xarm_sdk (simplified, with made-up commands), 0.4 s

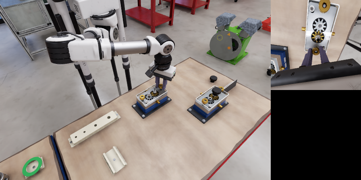R 606 73 94, -1 0 -100, -92 -39 1, 24. Base. Camera 988 -296 615, -60 35 -72, 57 82 -7
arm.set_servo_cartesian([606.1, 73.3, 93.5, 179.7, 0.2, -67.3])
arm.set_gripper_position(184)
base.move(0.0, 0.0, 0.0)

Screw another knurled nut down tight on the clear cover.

arm.set_servo_cartesian([607.1, 73.1, 93.5, 179.6, 0.2, -72.1])
arm.set_gripper_position(276)
base.move(0.1, 0.1, 0.0)
